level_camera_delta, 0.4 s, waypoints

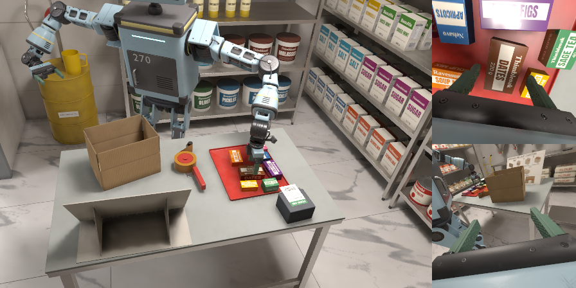R -801 892 1625, 75 17 -64, -65 0 -76, 96. L 242 1055 1206, 0 100 0, 13 0 -99, 87. Base. Camera 1124, 4 61 79, 100 -6 0

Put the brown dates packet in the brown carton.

R500500500 L498538501500500500500 B500500500
